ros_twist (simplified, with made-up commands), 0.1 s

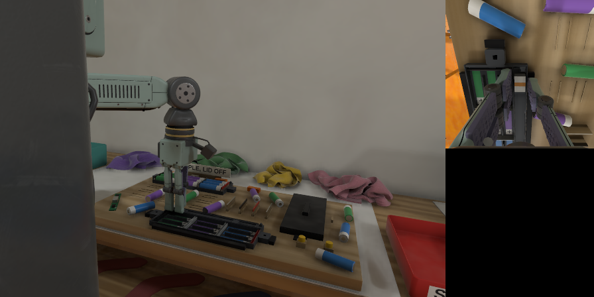R 676 44 53, 0 0 -100, 100 -9 0, 22. Base. Camera 66 -214 316, 95 25 -20, 26 -96 5

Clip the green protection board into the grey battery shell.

twist: {linear: {x: 0.008, y: 0.069, z: 0.074}, angular: {x: 0.00, y: 0.00, z: -0.39}}
gripper: {position: 0.022}
cmd_vel: {linear: {x: 0.000, y: 0.000}, angular: {z: 0.00}}
